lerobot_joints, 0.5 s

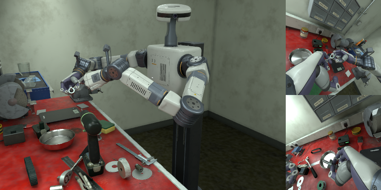R joints 73 57 -70 113 -117 43 -74, 596 -107 189, 14 86 -48, 94 -27 -22, 0, tips 18 34 106, 19 53 108, 6 45 63, -10 43 56, -22 42 51. L joints 65 36 -49 105 -87 57 -112, 522 -20 258, -39 -84 -39, -92 33 19, 29, tips 16 -17 107, 16 -77 108, 6 -43 74, -10 -40 66, -21 -39 60. Torso joints 696. Base. Camera 987 1014 526, -56 -77 -30, -81 59 -1
{"right_j1.pos": 73.4, "right_j2.pos": 56.6, "right_j3.pos": -69.9, "right_j4.pos": 113.1, "right_j5.pos": -116.6, "right_j6.pos": 43.3, "right_j7.pos": -73.7, "right_grip.pos": 0, "right_thumb_x.pos": 17.9, "right_thumb_y.pos": 34.3, "right_thumb_z.pos": 106.2, "right_index_x.pos": 19.1, "right_index_y.pos": 52.6, "right_index_z.pos": 107.8, "right_middle_x.pos": 6.3, "right_middle_y.pos": 45.4, "right_middle_z.pos": 62.5, "right_ring_x.pos": -10.0, "right_ring_y.pos": 43.2, "right_ring_z.pos": 55.8, "right_little_x.pos": -21.8, "right_little_y.pos": 41.7, "right_little_z.pos": 50.9, "left_j1.pos": 65.2, "left_j2.pos": 35.9, "left_j3.pos": -48.6, "left_j4.pos": 104.9, "left_j5.pos": -87.0, "left_j6.pos": 56.9, "left_j7.pos": -112.1, "left_grip.pos": 30, "left_thumb_x.pos": 15.8, "left_thumb_y.pos": -16.7, "left_thumb_z.pos": 106.7, "left_index_x.pos": 16.0, "left_index_y.pos": -77.3, "left_index_z.pos": 107.6, "left_middle_x.pos": 6.2, "left_middle_y.pos": -43.3, "left_middle_z.pos": 74.0, "left_ring_x.pos": -10.1, "left_ring_y.pos": -40.3, "left_ring_z.pos": 66.3, "left_little_x.pos": -21.2, "left_little_y.pos": -38.8, "left_little_z.pos": 59.7, "t1.pos": 695.6, "forward.pos": 0.0, "left.pos": 0.0, "turn_left.pos": 0.0}

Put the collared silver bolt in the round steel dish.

{"right_j1.pos": 81.7, "right_j2.pos": 35.2, "right_j3.pos": -77.6, "right_j4.pos": 88.0, "right_j5.pos": -111.4, "right_j6.pos": 48.5, "right_j7.pos": -98.1, "right_grip.pos": 0, "right_thumb_x.pos": 17.3, "right_thumb_y.pos": 40.6, "right_thumb_z.pos": 103.0, "right_index_x.pos": 22.1, "right_index_y.pos": 39.6, "right_index_z.pos": 97.0, "right_middle_x.pos": 6.3, "right_middle_y.pos": 45.4, "right_middle_z.pos": 62.5, "right_ring_x.pos": -10.1, "right_ring_y.pos": 43.5, "right_ring_z.pos": 55.6, "right_little_x.pos": -21.2, "right_little_y.pos": 40.9, "right_little_z.pos": 51.3, "left_j1.pos": 64.9, "left_j2.pos": 39.6, "left_j3.pos": -46.9, "left_j4.pos": 110.2, "left_j5.pos": -85.7, "left_j6.pos": 57.6, "left_j7.pos": -109.3, "left_grip.pos": 30, "left_thumb_x.pos": 15.7, "left_thumb_y.pos": -16.7, "left_thumb_z.pos": 106.6, "left_index_x.pos": 15.9, "left_index_y.pos": -77.2, "left_index_z.pos": 107.6, "left_middle_x.pos": 6.2, "left_middle_y.pos": -43.8, "left_middle_z.pos": 73.5, "left_ring_x.pos": -10.2, "left_ring_y.pos": -40.5, "left_ring_z.pos": 65.5, "left_little_x.pos": -20.9, "left_little_y.pos": -38.6, "left_little_z.pos": 59.8, "t1.pos": 694.7, "forward.pos": 0.0, "left.pos": 0.0, "turn_left.pos": 0.0}
